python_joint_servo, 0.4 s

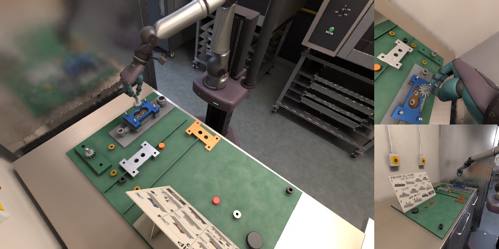R joints 29 2 9 104 17 37 -26, 511 -113 211, 4 0 -100, 100 -6 4, 2, tips 15 38 124, 24 55 126, 6 55 126, -10 42 56, -22 41 51. Torso joints 594. Base. Camera 849 449 817, -47 -38 -79, -65 76 2
arm.servo_j([0.507, 0.036, 0.159, 1.814, 0.291, 0.646, -0.461])
arm.gripper.move(0.002)
arm.move_thumb(0.015, 0.038, 0.124)
arm.move_index(0.024, 0.055, 0.126)
arm.move_middle(0.006, 0.055, 0.126)
arm.move_ring(-0.010, 0.042, 0.056)
arm.move_little(-0.022, 0.041, 0.051)
torso.move(0.594)
base.move(0.000, 0.000, 0.000)

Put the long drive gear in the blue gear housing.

arm.servo_j([0.551, 0.009, 0.131, 1.935, 0.471, 0.610, -0.734])
arm.gripper.move(0.000)
arm.move_thumb(0.015, 0.049, 0.121)
arm.move_index(0.022, 0.049, 0.124)
arm.move_middle(0.005, 0.048, 0.122)
arm.move_ring(-0.011, 0.042, 0.056)
arm.move_little(-0.021, 0.041, 0.051)
